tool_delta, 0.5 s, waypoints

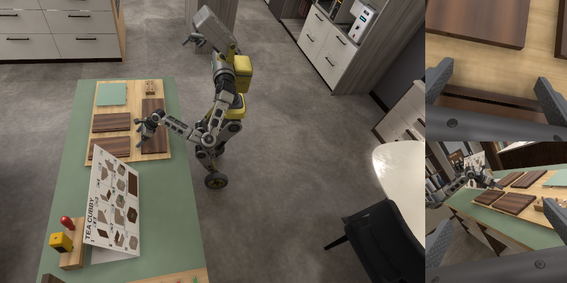R -46 906 1575, -44 7 -90, -88 18 45, 110. L -301 1117 909, -57 82 -9, -16 0 99, 100. Base. Camera 2019, 8 77 63, 99 -11 0

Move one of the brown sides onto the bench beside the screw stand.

R499500500500500500500 L479500494501500501500
